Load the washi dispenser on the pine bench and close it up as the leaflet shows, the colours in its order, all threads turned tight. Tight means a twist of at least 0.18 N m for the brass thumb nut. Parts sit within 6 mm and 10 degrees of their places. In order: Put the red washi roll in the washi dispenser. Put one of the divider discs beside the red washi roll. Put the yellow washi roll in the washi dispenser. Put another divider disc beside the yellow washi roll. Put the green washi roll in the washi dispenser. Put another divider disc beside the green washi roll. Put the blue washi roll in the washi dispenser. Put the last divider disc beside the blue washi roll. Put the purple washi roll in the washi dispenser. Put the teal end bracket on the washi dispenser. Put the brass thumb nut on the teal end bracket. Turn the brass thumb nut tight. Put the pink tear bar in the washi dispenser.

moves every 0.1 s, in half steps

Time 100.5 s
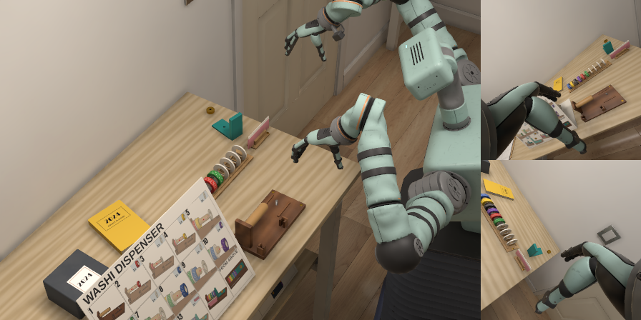C544 R538807665500600500405500532081t513490603i518589604m503590605e608784712 L538802558500600500595500468081t513510603i518411604m503410605e575800491

R502498502 L504496500
Rm500499500
R504496500i498500500m500484499 L502496502
R504496500i496500500m500463488
Ri496500500m501454468
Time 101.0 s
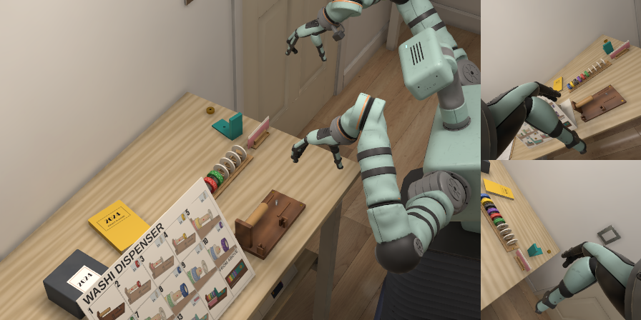C544 R538807665500600500405500532073t513490603i515589604m503561599e608784712 L538802558500600500595500468081t513510603i518411604m503410605e574800491

Ri497500500m502466463
hold
hold
Rm500499494
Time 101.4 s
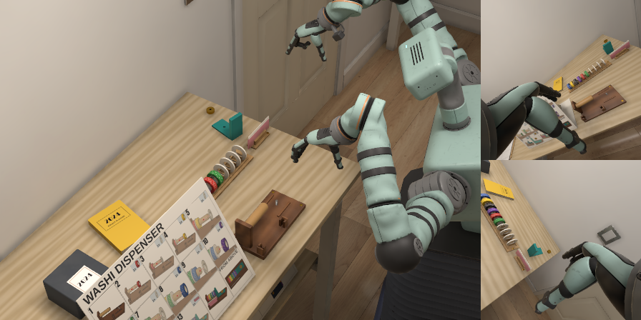C544 R538807665500600500405500532061t513490603i513589604m505537566e608784712 L538802558500600500595500468081t513510603i518411604m503410605e574800491

hold
R502498500
R500500496496500500500
R499504488488502501500e494506500
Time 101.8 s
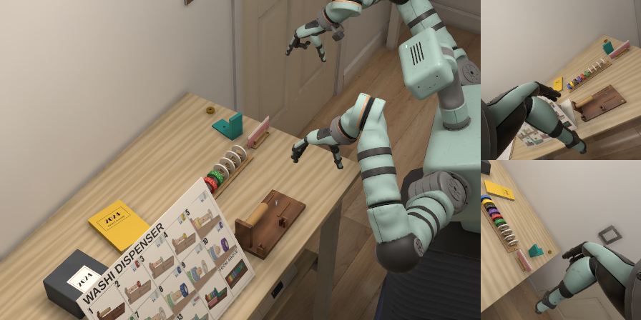C544 R537807664500600497405501532061t513489603i513589604m505537563e607785712 L538802558500600500595500468081t513510603i518411604m503410605e574800491

R497508480482504501500e496504500
R492510470474506502500e492506500
R492510460464508500500e490510501
R491512452456510497500e488512501
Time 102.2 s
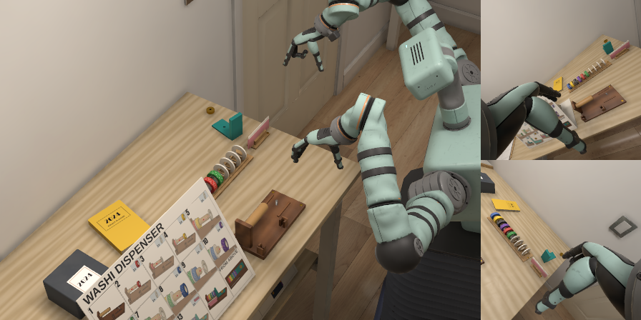C544 R535810656500597475407509536061t513489603i513589604m505537563e607785712 L538802558500600500595500468081t513510603i518411604m503410605e574800491

R491510444448512495500e488514503
R490506436437518492500e486516503
R492502430427524486500e486520505
R491490426419528479500e486520505
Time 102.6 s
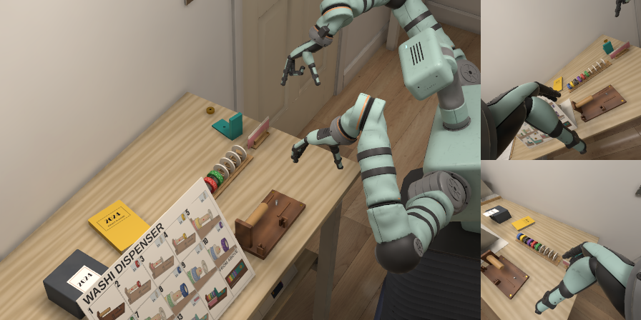C544 R532811639500573432415536539061t513489603i513589604m505537563e604788712 L538802558500600500595500468081t513510603i518411604m503410605e574800491

R487480427410532471500e484522505
R484470433401538462500e484524505
R478460443395544452500e484526505
R469452460388548441500e484526505
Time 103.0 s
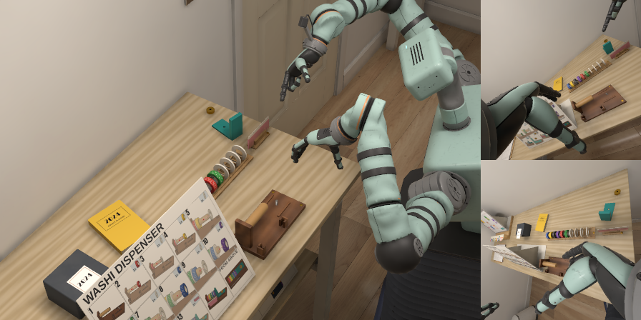C544 R527802624485508401445582515061t513489603i513589604m505537563e601792713 L538802558500600500595500468081t513510603i518411604m503410605e574800491

R459448480384550431500e484530507
R448450501379552423500e484528505
R435458524375550416500e484530505
R427472547370550412500e482534505
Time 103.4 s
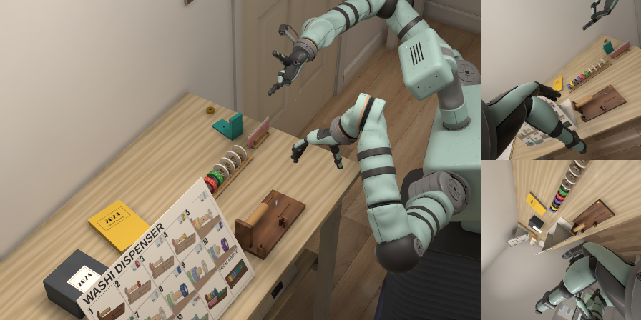C544 R512790627435452440493581442061t513489603i513589604m505537563e598797713 L538802558500600500595500468081t513510603i518411604m503410605e574800491

R422488567368550408500
R423504581362550408500
R429522590360552412500e480526499
R440538592363552418500e484516497
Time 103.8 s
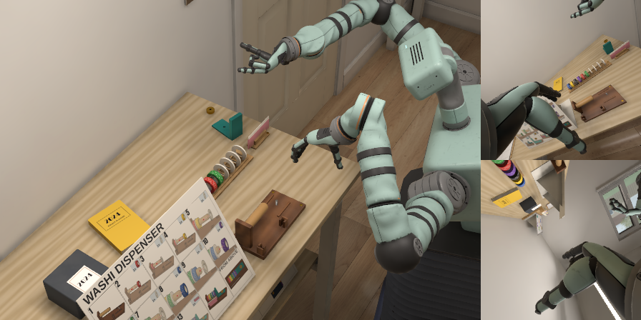C544 R493794647401489512489492401061t513489603i513589604m505537563e595802714 L538802558500600500595500468081t513510603i518411604m503410605e574800491

R455548583369554428500e481512489
R472556570380556435500e481510487
R488562561390556441500e483508487
R501566552402556444500e485504487
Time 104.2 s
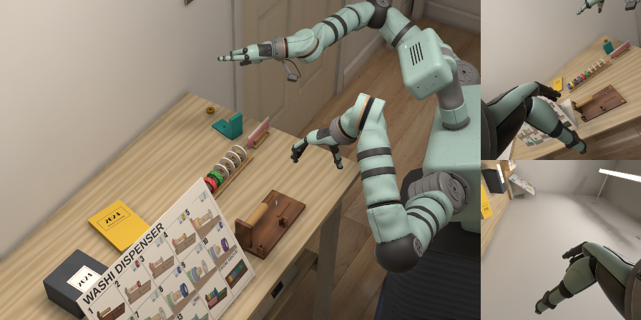C544 R488810663423557529437439453061t513489603i513589604m505537563e592804712 L538802558500600500595500468081t513510603i518411604m503410605e574800491

R515568545417556447500e487500487
R527570540429556452500e489500489
R534568536443554455500e492504493
R542562535455550457500e492502493
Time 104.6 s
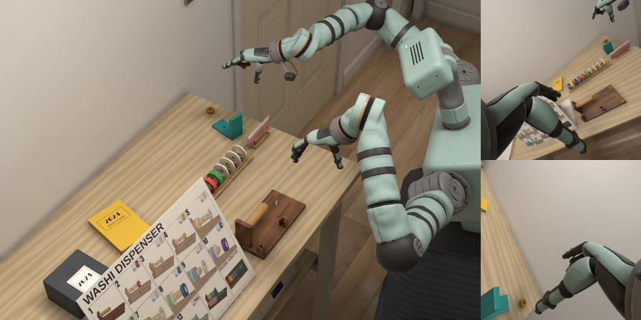C544 R495828671460590515410458514061t513489603i513589604m505537563e591805710 L538802558500600500595500468081t513510603i518411604m503410605e575800491

R544556533465546458500e494502494
R544546529474540462500e494502494
R544538525482534467500e494506496
R541528522486528473500e496504498
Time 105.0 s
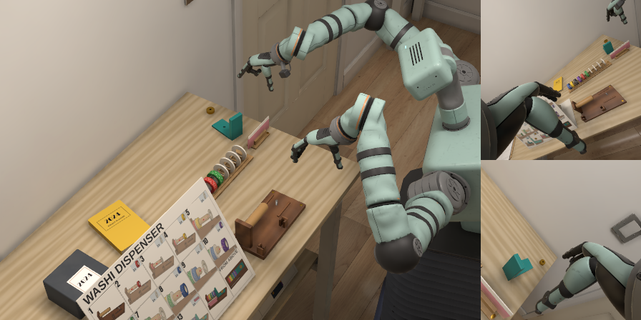C544 R505839676488599504412487545061t513489603i513589604m505537563e590805710 L538802558500600500595500468081t513510603i518411604m503410605e574800491

R535522516491522477500e496502496
R527514512493516482500e494506496
R517508509495510488500
R510504503
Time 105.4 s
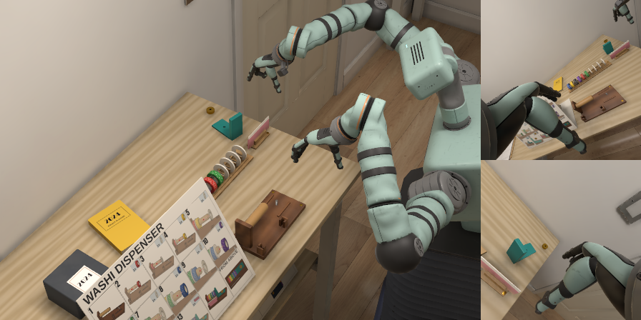C544 R510842678500600500416500555061t513489603i513589604m505537563e591805711 L538802558500600500595500468081t513510603i518411604m503410605e575800491

hold
hold
R502496502
hold
B500502500
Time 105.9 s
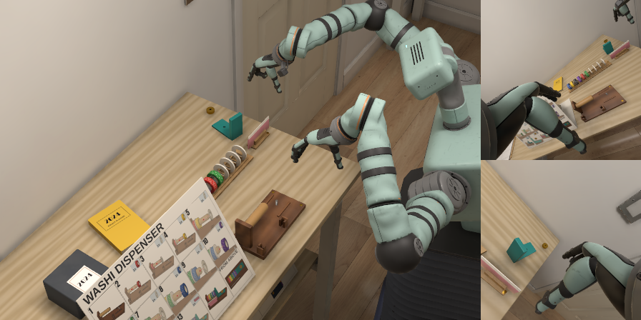C544 R510842678500600500416500555061t513489603i513589604m505537563e591805711 L538802558500600500595500468081t513510603i518411604m503410605e575800491

B502508500
B504518500
B505530500
B507540499
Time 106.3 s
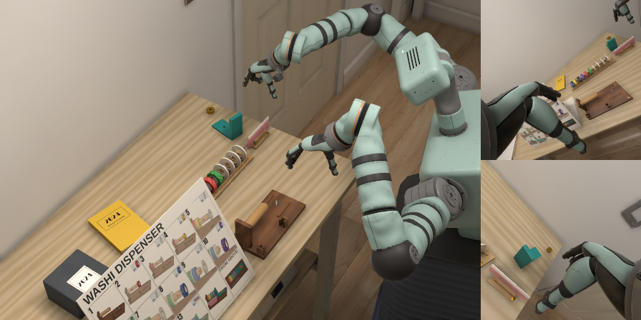C544 R505842670500600499416500555061t513489603i513589604m505537563e587805703 L533802551500600499595500468081t513510603i518411604m503410605e571800484

B509548499
B510554500
B511559500
B512562499
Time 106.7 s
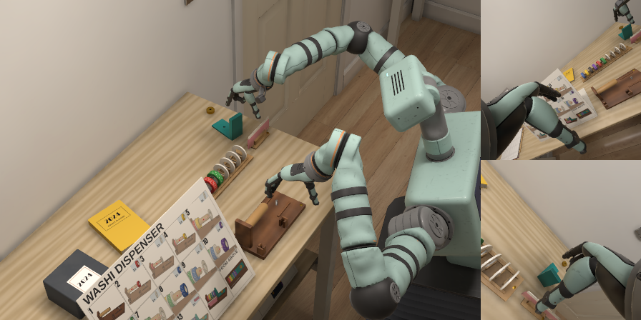C544 R493842648500600500416500555061t513489603i513589604m505537563e575805683 L521802528500600500595500468081t513510603i518411604m503410605e559800463

B512563499
B512562500
B511560500
B510554500
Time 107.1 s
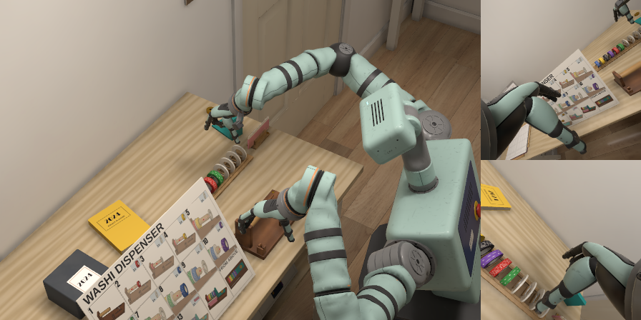C544 R479842623500600500416500555061t513489603i513589604m505537563e561805658 L506802503500600500595500467081t513510603i518411604m503410605e545800439

B509547500
B507539500
B505530499
B504519499
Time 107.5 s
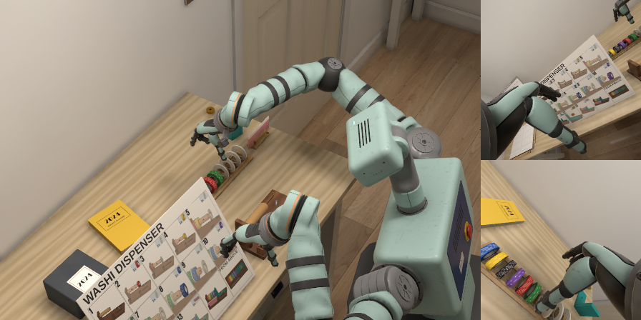C544 R471842610500600500417500555061t513489603i513589604m505537563e553805643 L498802489500600500594500467081t513510603i518411604m503410605e535800423

B502508500
hold
hold
hold
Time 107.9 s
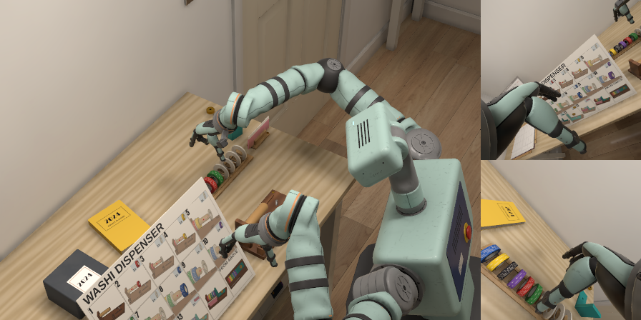C544 R471842610500600500417500555061t513489603i513589604m505537563e552805641 L499802490500600500595500467081t513510603i518411604m503410605e534800422

hold
hold
hold
hold
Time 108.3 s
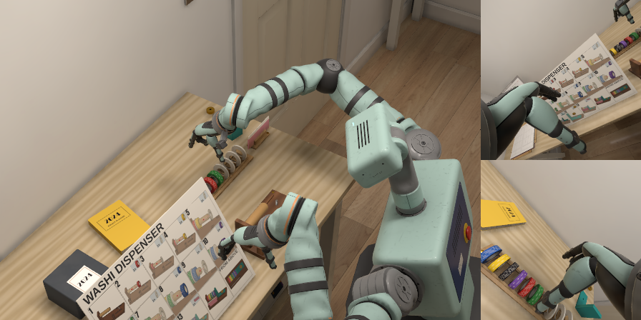C544 R471842609500600500416500555061t513489603i513589604m505537563e551805641 L498802489500600500595500467081t513510603i518411604m503410605e535800421

R504496502
R504494500 L504494500
R504492500e494512500 L504494500e487512509
Re490522503 Le477522516
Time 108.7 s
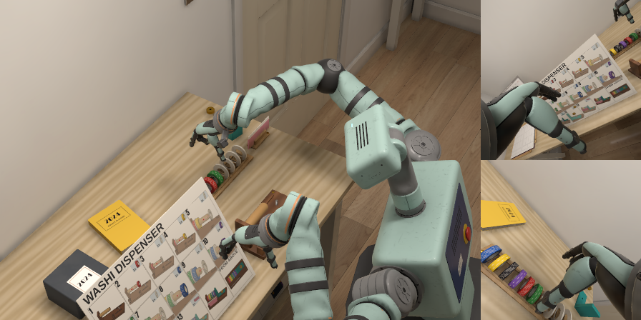C544 R471842609500600500417500555061t513489603i513589604m505537563e551806641 L499802489500600500595500467081t513510603i518411604m503410605e534801422

R500500502e488526503 Le471526520
Re490522501 Le473524520
R504496500e490522501 L504496502e477520518
R504496500e492518501 L506498500e485514511
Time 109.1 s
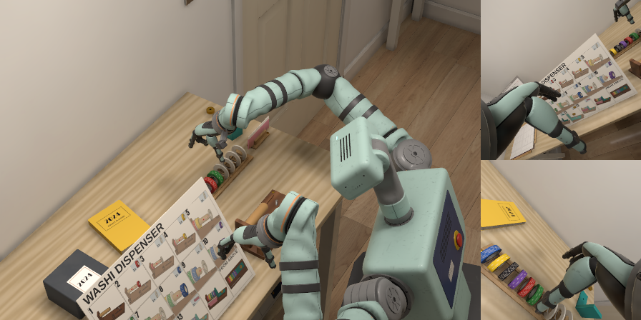C544 R471842609500600500416500555061t513489603i513589604m505537563e550811642 L498802489500600500595500467081t513510603i518411604m503410605e528807426

R504494500 L506496500e492504507
hold
hold
hold
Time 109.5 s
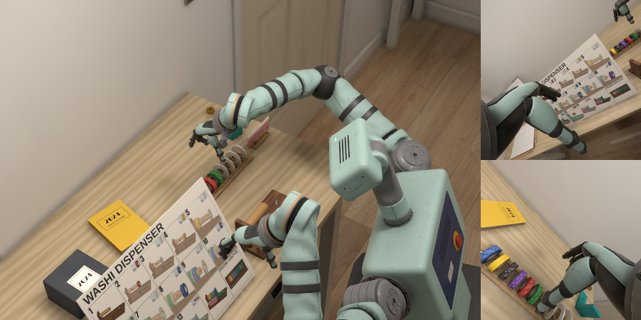C544 R471842609500600500416500555061t513489603i513589604m505537563e549812642 L498802489500600500595500467081t513510603i518411604m503410605e528807426

hold
R502516500t500502501i500498501
R504536500t500507501i500493501
R504560498t500512501i500489501
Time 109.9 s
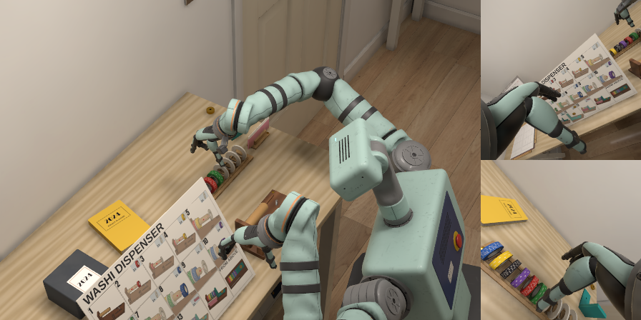C544 R471848609500600500417500555055t513493604i513583606m505537563e549813643 L498802489500600500595500467081t513510603i518411604m503410605e528807426

R504580498t500512501i500488501
R504590498i500492499
R504588500t500505499i500499499
R504566500t500497499
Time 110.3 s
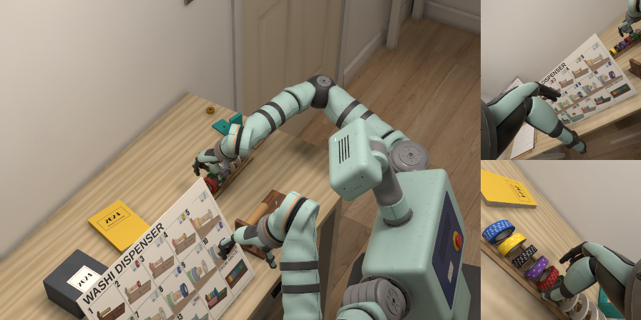C544 R471868608500600500417500555039t513504605i513574605m505537563e548822646 L498802489500600500595500467081t513510603i518411604m503410605e528807426

R504542500t500506500i500488500m500500498
R502520500t500499499i500498500m500500499
Rt500501499
Rt500499499m500500501
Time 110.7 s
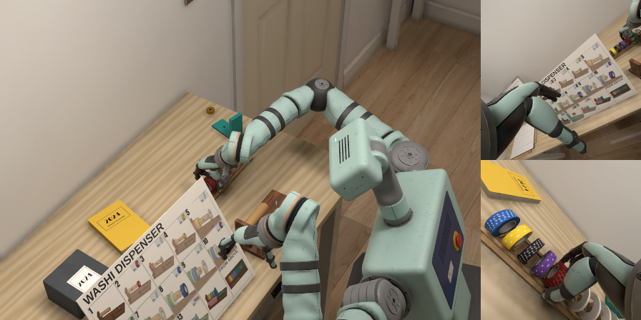C544 R471872608500600500417500555037t513505604i513572605m505537562e547825646 L498802489500600500595500467081t513510603i518411604m503410605e528807426

hold
hold
hold
R504496502
R504494502
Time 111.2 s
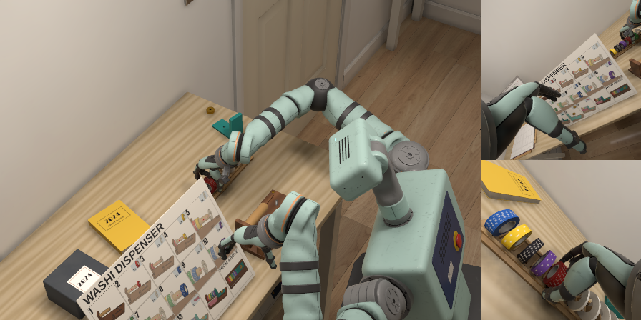C544 R471872608500600500417500555037t513505604i513573605m505537562e547825646 L498802489500600500595500467081t513510603i518411604m503410605e528807426

hold
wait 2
Rt500507500i500494500
Rt500512500i500488500
Rt500505500i500496500
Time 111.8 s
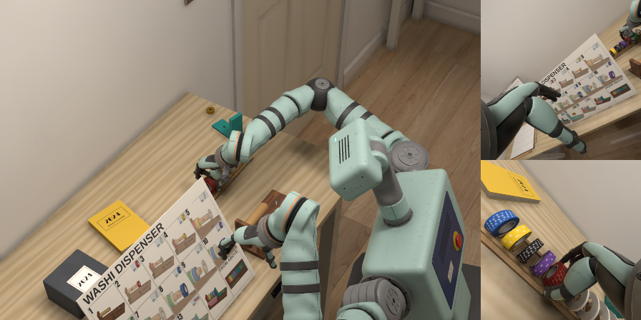C544 R471872608500600500417500555029t513511604i513567605m505537562e547825646 L498802489500600500595500467081t513510603i518411604m503410605e528807426

Rt500499500
Rt500502500i500496500
Rt500507499i500491499m500500498
Rt500511499i501488499m500500497
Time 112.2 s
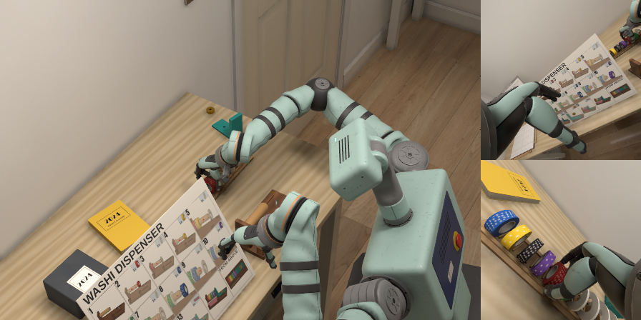C544 R471872608500600500417500555027t513511604i513565605m505537562e547825646 L498802489500600500595500467081t513510603i518411604m503410605e528807426

hold
R504488500t500512499i501488498m500500497
R504474500t501512499
R506454500m500500497
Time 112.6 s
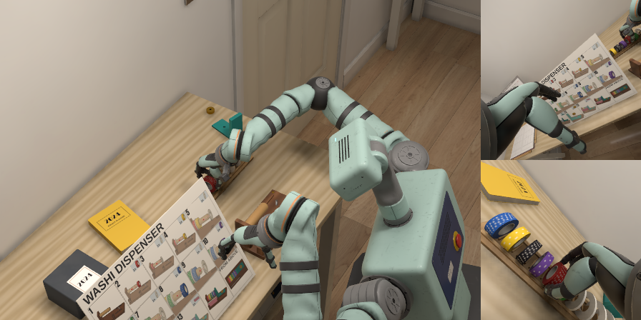C544 R472869608500600500417500555026t513512604i512564605m505537558e548824646 L498802489500600500595500467081t513510603i518411604m503410605e528807426

R514434495i501489498
R531436486
R557456476m500500498
R576478469
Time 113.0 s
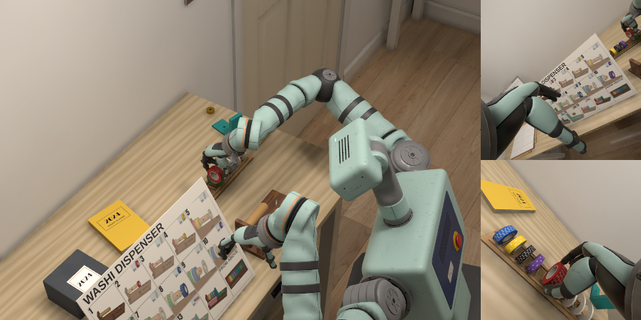C544 R478858605499600500416500555026t513512605i512564605m505537556e551816646 L498802489500600500595500467081t513510603i518411604m503410605e528807426

R588492464500500498500m500500498
R594500460
R595504458m500501498
R587508454
